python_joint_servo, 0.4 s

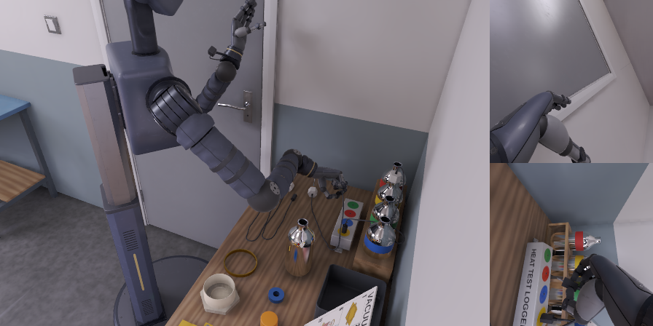R joints 36 28 -63 82 -20 -81 44, 607 -280 129, 15 -72 -67, 98 5 17, 5, tips 19 32 106, 18 60 108, 7 45 65, -10 43 58, -21 41 52. L joints 30 12 -40 133 -86 -56 142, 450 109 694, 69 -35 64, -2 -88 -47, 96, tips 15 12 123, 21 -106 124, 4 -106 125, -13 -107 122, -28 -104 102. Torso joints 796. Base. Camera -112 -1081 987, 33 75 -57, 92 -40 0
right.servo_j([0.634, 0.491, -1.107, 1.433, -0.351, -1.406, 0.761])
right.gripper.move(0.005)
right.move_thumb(0.019, 0.032, 0.106)
right.move_index(0.018, 0.060, 0.108)
right.move_middle(0.007, 0.045, 0.065)
right.move_ring(-0.010, 0.043, 0.058)
right.move_little(-0.021, 0.041, 0.052)
left.servo_j([0.527, 0.215, -0.704, 2.319, -1.498, -0.973, 2.470])
left.gripper.move(0.096)
left.move_thumb(0.015, 0.012, 0.123)
left.move_index(0.021, -0.106, 0.124)
left.move_middle(0.004, -0.106, 0.125)
left.move_ring(-0.013, -0.107, 0.122)
left.move_little(-0.028, -0.104, 0.102)
torso.move(0.796)
base.move(0.000, 0.000, 0.000)

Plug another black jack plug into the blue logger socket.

right.servo_j([0.653, 0.519, -1.210, 1.348, -0.445, -1.355, 0.631])
right.gripper.move(0.000)
right.move_thumb(0.018, 0.035, 0.104)
right.move_index(0.018, 0.056, 0.107)
right.move_middle(0.007, 0.044, 0.065)
right.move_ring(-0.010, 0.043, 0.057)
right.move_little(-0.021, 0.041, 0.053)
